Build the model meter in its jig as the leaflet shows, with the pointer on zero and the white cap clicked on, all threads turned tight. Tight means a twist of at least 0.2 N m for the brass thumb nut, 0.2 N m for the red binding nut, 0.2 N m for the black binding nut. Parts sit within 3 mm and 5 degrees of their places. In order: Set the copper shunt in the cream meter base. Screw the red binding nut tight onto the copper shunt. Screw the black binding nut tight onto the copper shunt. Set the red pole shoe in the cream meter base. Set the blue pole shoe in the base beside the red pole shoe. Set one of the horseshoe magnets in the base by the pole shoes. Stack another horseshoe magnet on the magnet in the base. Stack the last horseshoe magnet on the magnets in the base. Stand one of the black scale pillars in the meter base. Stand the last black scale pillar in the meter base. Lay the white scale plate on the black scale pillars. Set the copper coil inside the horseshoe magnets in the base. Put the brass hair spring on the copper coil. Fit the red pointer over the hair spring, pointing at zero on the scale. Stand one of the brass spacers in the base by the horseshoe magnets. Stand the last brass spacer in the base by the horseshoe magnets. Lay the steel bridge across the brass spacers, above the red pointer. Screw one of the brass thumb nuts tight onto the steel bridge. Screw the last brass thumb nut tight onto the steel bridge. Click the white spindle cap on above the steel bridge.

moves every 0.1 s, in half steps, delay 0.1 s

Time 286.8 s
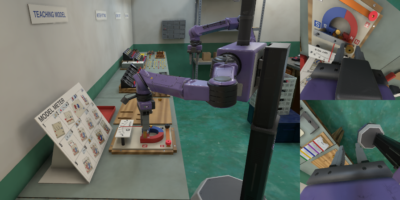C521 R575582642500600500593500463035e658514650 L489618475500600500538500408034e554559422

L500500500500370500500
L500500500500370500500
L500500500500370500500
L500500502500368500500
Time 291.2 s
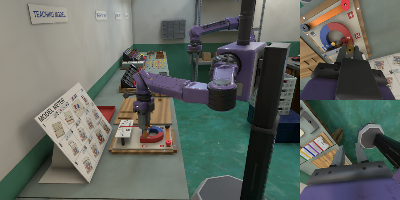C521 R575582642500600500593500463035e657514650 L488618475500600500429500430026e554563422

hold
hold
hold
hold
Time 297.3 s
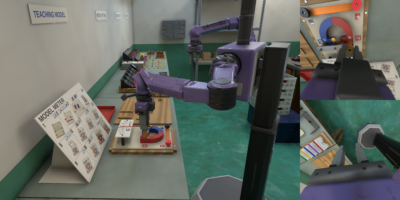C521 R575582642500600500593500463035e657514650 L488618475500600500449500414026e554563422

L502500500500568500500
hold
hold
hold
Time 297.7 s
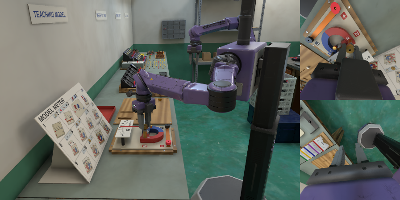C521 R575582642500600500593500463035e657513650 L488618475500600500420500440026e554564422

hold
L502500500500500500510
L502500500500500500508
hold
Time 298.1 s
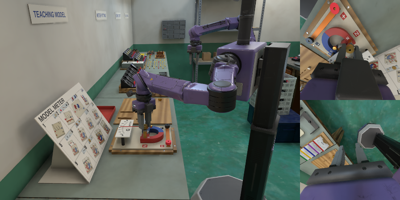C521 R575582642500600500593500463035e657514650 L489618475500600500420500440035e554564422

hold
L498498500500476500500
L498498500500436500500
L500500500500398500500
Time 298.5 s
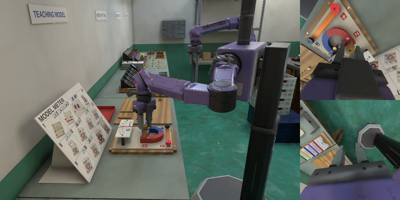C521 R575582642500600500593500463035e657514650 L488618475500600500424500435034e554563422

L502500500500378500500
L500500500500372500500
L500500500500370500500
L500500500500370500500
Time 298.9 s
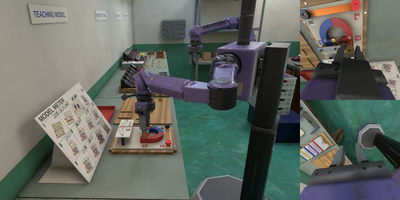C521 R575582642500600500593500463035e657514650 L489618475500600500482500402034e554561422

L500500500500368500500
L500500500500370500500
L500500500500370500500
L500500500500370500500
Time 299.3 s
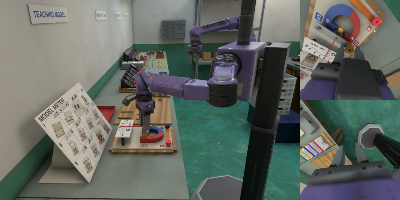C521 R575582642500600500593500463035e657513650 L488618475500600500555500417034e554558422

L500500500500370500500
L500500502500370500500
L500500500500370498500
L500498500500370498500
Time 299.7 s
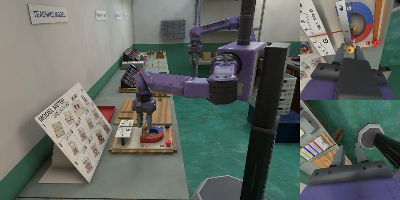C521 R575582642500600500593500463035e657513650 L488618475500600500597500478034e554556422

L500500500500368500500
L500500500500368500500
L500500500500370500500
L500498500500370500500
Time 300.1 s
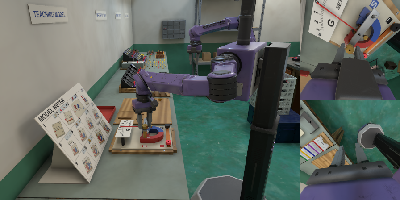C521 R575582642500600500593500463035e657513650 L488618475500600500586500552034e553554422

L500500500500370500500e498478502
L500500500500370500500
L502500500500370500500
L500498500500392500500
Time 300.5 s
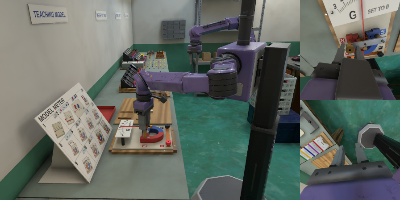C521 R575582642500600500593500463035e658514650 L488618475500600500527500596034e553550423

L500500500500432500500
L500500500
hold
L500500502500500500466
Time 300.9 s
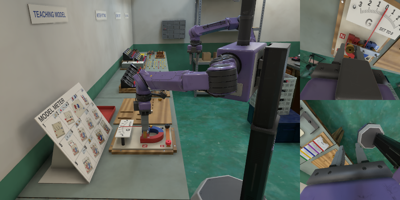C521 R575582642500600500593500463035e658514650 L488618475500600500488500599034e553549423

hold
L500500500
hold
L500500500500522500500
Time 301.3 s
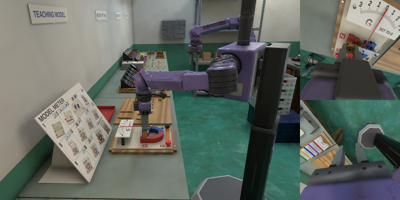C521 R575582642500600500593500463035e658514650 L488618475500600500488500599024e553549423

L500500500500562500500
L500500500500598500500
L500500500500618500500
L500500500500624500500
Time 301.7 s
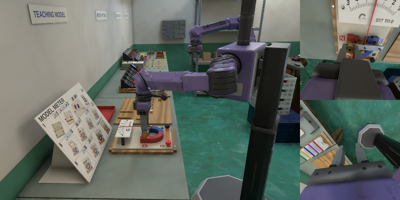C521 R575582642500600500593500463035e658514650 L488618475500600500533500595024e553551422

L500500500500626500500
L500500500500628500500
L500500500500628500500
L500500500500626500500
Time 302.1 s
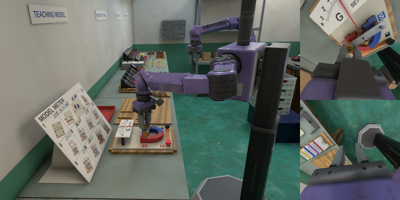C521 R575582642500600500593500463035e658514650 L488618475500600500588500548024e553553422

L500500500500626500500
L500500500500626500500
L500500500500626500500
L502500500500626500500
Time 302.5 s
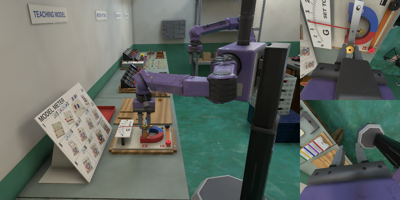C521 R575582642500600500593500463035e658514650 L488618475500600500597500476024e554556422

L502500500500626500500
L502500500500628500500
L502500500500628500500
L502500500500628500500
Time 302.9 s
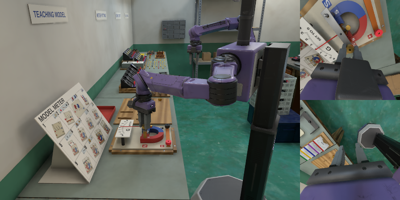C521 R575582642500600500593500463035e658514650 L488618475500600500556500417024e554558422

L502500500500626500500
L502500500500626500500
L502500500500626500500
L502500500500606500500
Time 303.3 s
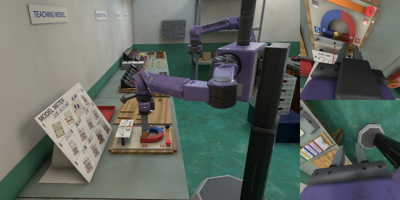C521 R575582642500600500593500463035e658514650 L488618475500600500486500401024e554561422

L502500500500568500500
hold
hold
hold
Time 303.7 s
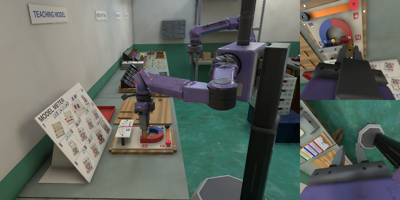C521 R575582642500600500593500463035e658514650 L488618475500600500459500409024e554562422

hold
L502500500500502500510
hold
hold
hold
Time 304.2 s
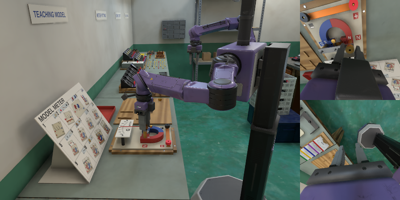C521 R575582642500600500593500463035e658514650 L489618475500600500458500409034e554562422

hold
hold
L500478502
L501458508
L507446539500496500500
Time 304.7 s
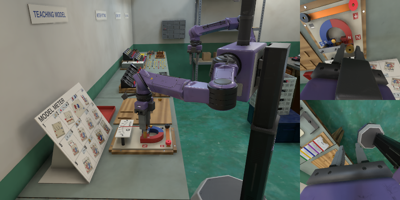C521 R575582642500600500593500463035e658514650 L489615475500600500458500409034e554561422

L514452575500492500508
L518474611500490500500
L521494628500488500500
L525510636500486500500
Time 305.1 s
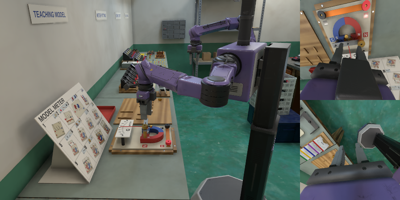C521 R575582642500600500593500463035e658514650 L491610490500600500463500407042e544559426

L525516638500484500500
L525518638500486500500
L525518640500486500500
L525520638502486500500
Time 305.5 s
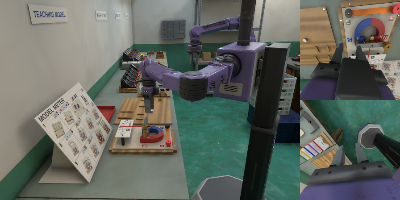C521 R575582642500600500593500463035e658514650 L495612513500600499471499404042e528557437

L525520640502486500500
L525522638502486500500
L523522638502486500500e424496617
L523522638502484500500e435502622
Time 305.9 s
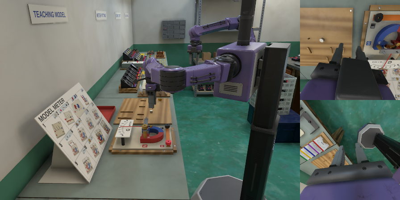C521 R575582642500600500593500463035e658514650 L499616537500600499479499402042e513555455

L523522640502484500500e444504630
L523522640502486502500e455504634
L523520640500486502500e466506638
L523522638500486502500
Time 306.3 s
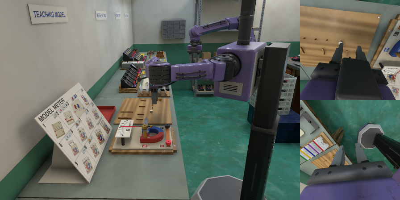C521 R575582642500600500593500463035e657514650 L503620560500600499487499401042e504555477

L523520638502486502500
L523522638502486502500
L523520640502486502500e514512636
L523520640502486500500e523514638
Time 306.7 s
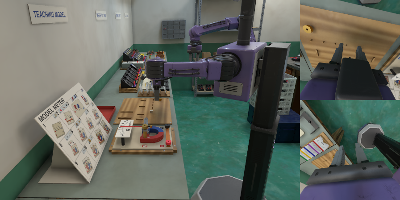C521 R575582642500600500593500463035e657514650 L507623583500600499496499400042e504556501

L523520640502486500500e537520636
L521522637502486500500e548520630
L519520629502486502500e557520622
L517526603502488502500
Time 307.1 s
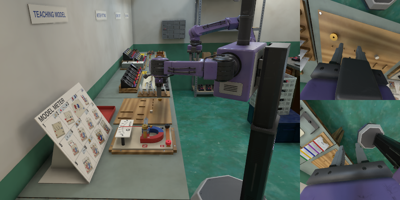C521 R575582642500600500593500463035e657513650 L511627606501600499504499400042e511560524

L511530573502492502500
L503524540
L497512517502498502500
hold
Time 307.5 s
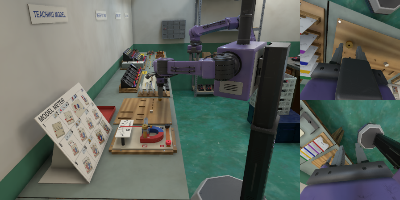C521 R575582642500600500593500463035e657513650 L513631616501600499507499400042e517562534

hold
hold
L500500500
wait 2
L500502500500488500500
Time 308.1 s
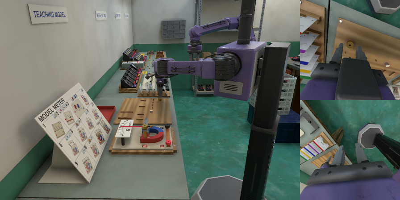C521 R575582642500600500593500463035e657513650 L512631616500600500508500400042e517562533

L500506500500474500500
L500512500500456500500
L500516500500448500500e500504502
L500526500500458500500
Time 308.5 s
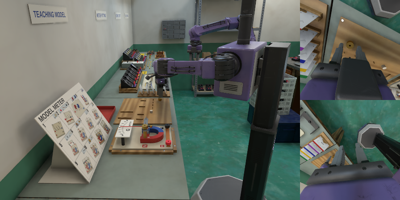C521 R575582642500600500593500463035e657513650 L512632616500600500524500403042e517562534

L500534500
L500530500
L500522500
hold
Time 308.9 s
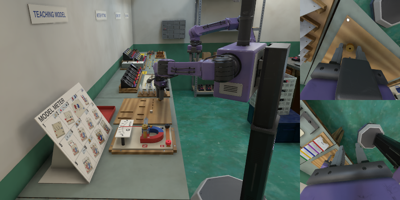C521 R575582642500600500593500463035e658514650 L512637616500600500537500407042e517564534

L500502500500500500460
L500500500500500500460
L500500500500500500460
L500500500500500500490
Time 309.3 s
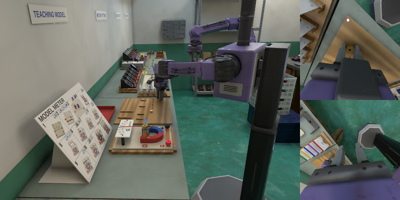C521 R575582642500600500593500463035e658514650 L512638616500600500537500407026e518564535

L500500500500500500490
L500500500500500500490
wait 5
L500478498
L499456492500496500500
L494436465500476500500e470460459
Re500496502 L488434431500450500500e452450427
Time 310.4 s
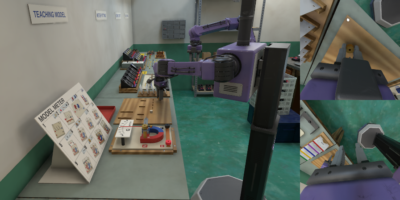C521 R575582642500600500593500463035e658514650 L512634616500600500539500408026e516561532

L479444396500424500500e443444399
L475462372500408500500e444448382
L473472363500400498500
L472476359498398498500
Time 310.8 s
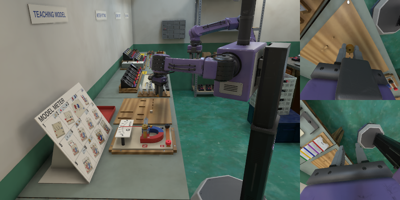C521 R575582642500600500593500463035e657513650 L509625599499600501573501432026e506552513

L472480359498398498500e478456370
L472478359498398498500
L474478358498398498500
L474476358500396498500e510472366
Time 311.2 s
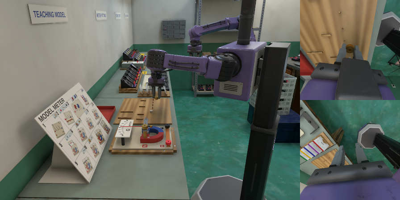C521 R575583642500600500593500463035e658514650 L504621576499600501599501484026e504544491

L475478360500396498500e520482362
L473478361500396498500e530492362
L473478361498398498500e539502367
L472478359498398498500
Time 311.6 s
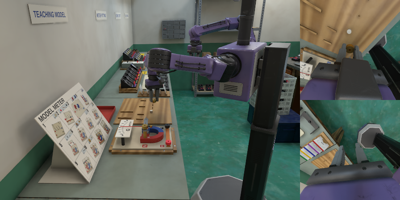C521 R575582642500600500593500463035e657514650 L500617552499600501590500543026e508542468

L474478358498398498500
L472478359500396498500
L473478361498396498500
L473480361498396498500
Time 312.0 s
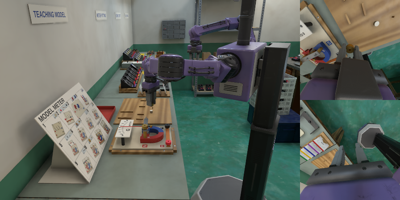C521 R575582642500600500593500463035e657514650 L495613529500600501551499586026e520548446

L475480362498398498500
L476484370498404498500
L481500398498424500500
L487514429498448500500
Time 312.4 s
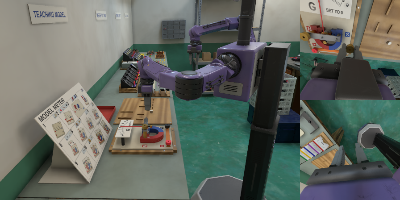C521 R575582642500600500593500463035e657514650 L491610506500600501496499600026e534562432

L491518463498472500500
hold
hold
hold
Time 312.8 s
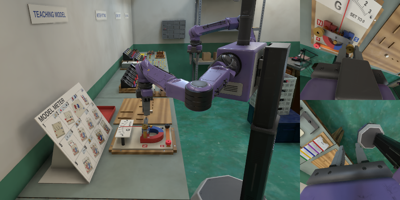C521 R575582642500600500593500463035e658514650 L490613500500600500479500598026e537565431

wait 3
L500506500
L500510500e502494498
L500514498
L500514500
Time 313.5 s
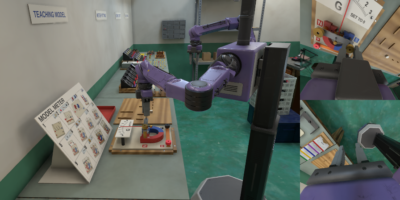C521 R575582642500600500593500463035e657514650 L490614500500600500479500598026e537565430

L500510500
hold
hold
hold
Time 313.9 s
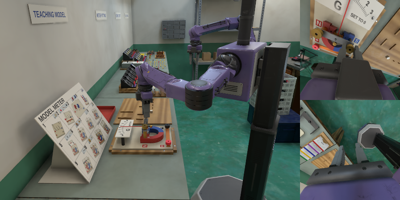C521 R575582642500600500593500463035e657514650 L490615500500600500479500598026e537565430

L500504500
L500506500
L500510500
L500508500
L500506500
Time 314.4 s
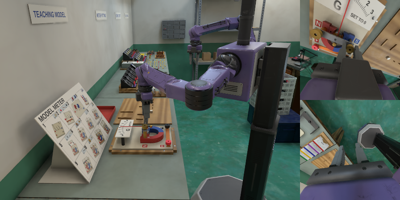C521 R575582642500600500593500463035e657514650 L490617500500600500479500598026e537565430

hold
hold
L502502500500544500500
L502502500500588500500
L502502500500622500500
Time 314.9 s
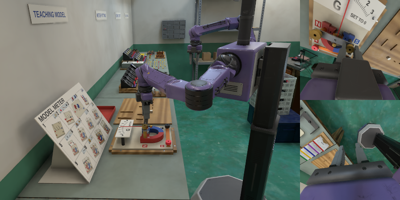C521 R575582642500600500593500463035e657514650 L490617500500600500490500599026e537565430

L500502500500632500500
L500502500500634500500
L500502500500636500500
L500502500500636500500
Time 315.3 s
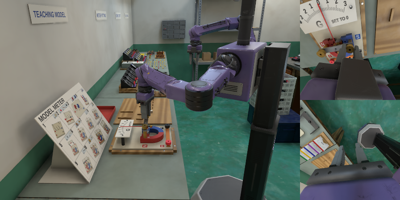C521 R575582642500600500593500463035e657514650 L490617500500600500561500579026e537566430

L500502500500636500500
L500502500500634500500
L500502500500634500500e500512502
L500502500500634500500
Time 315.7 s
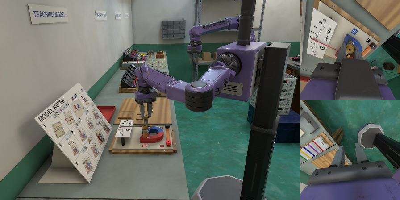C521 R575582642500600500593500463035e657514650 L490617500500600500599500512026e537566431

L500502500500634500500
L500502500500634500500
L500502500500636500500
L500502500500636500500
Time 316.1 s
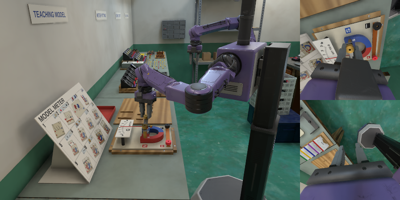C521 R575582642500600500593500463035e657514650 L490617500500600500579500439026e537568431

L500502500500636500500e502518502
L500502500500634500500
L500502500500634500500
L500502500500634500500
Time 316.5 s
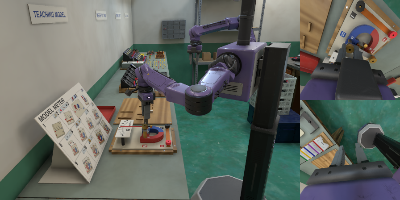C521 R575582642500600500593500463035e657514650 L490617500500600500512500401026e537570431

L500502500500634500500e505526503
L500502500500634500500
L500502500500636500500
L500502500500636500500
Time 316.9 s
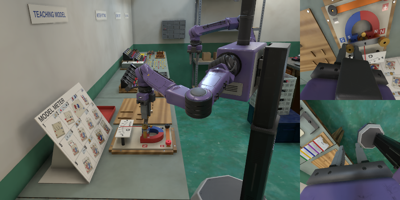C521 R575582642500600500593500463035e657514650 L490617500500600500439500421026e538574432

L500502500500628500500
L500502500500590500500e503524506
L500502500500548500500
hold
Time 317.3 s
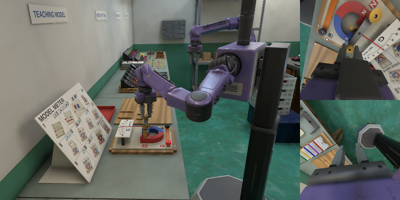C521 R575582642500600500593500463035e658514650 L490617500500600500403500476026e538577433

hold
hold
L500502500500500500510
L500502500500500500508
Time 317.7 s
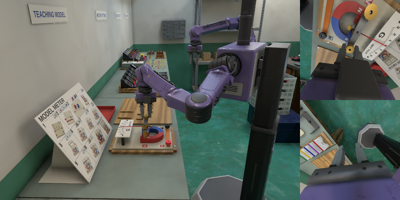C521 R575582642500600500593500463035e658514650 L490617500500600500402500479026e538578433

hold
hold
L500498500500492500500
L500500500500454500500
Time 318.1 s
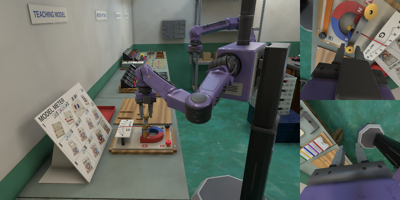C521 R575582642500600500593500463035e658514650 L490617500500600500402500479034e538578433

L500500500500412500500
L500500500500378500500
L500500500500366500500e499478494
L500498500500362500500
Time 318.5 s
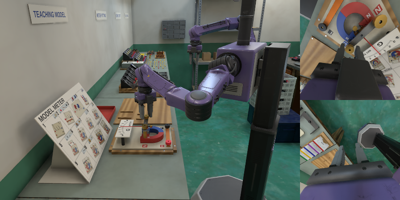C521 R575582642500600500593500463035e657514650 L490617500500600500424500435034e537573432

L500498500500362500500
L500500500500362500500
L500500500500362500500
L500500500500362500500
